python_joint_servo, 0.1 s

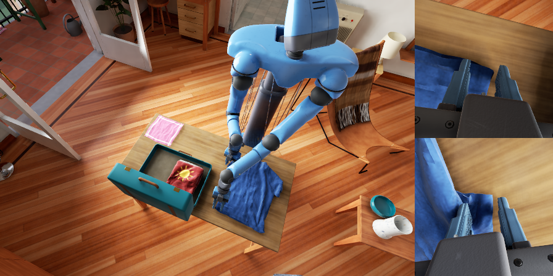R joints -10 -14 133 -2 -105 32, 372 -173 27, 24 1 -97, -38 -92 -10, 37. L joints -41 49 38 -22 -61 41, 663 -197 29, 55 -4 -84, -10 -99 -2, 36. Torso joints 599. Base. Camera 998 -238 1310, -52 -8 -85, -22 97 4
right.servo_j([-0.172, -0.252, 2.328, -0.037, -1.832, 0.560])
right.gripper.move(0.037)
left.servo_j([-0.719, 0.852, 0.659, -0.385, -1.060, 0.722])
left.gripper.move(0.036)
torso.move(0.599)
base.move(0.000, 0.000, 0.000)

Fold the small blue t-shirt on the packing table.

right.servo_j([-0.167, -0.264, 2.312, -0.033, -1.797, 0.565])
left.servo_j([-0.718, 0.856, 0.630, -0.390, -1.034, 0.733])
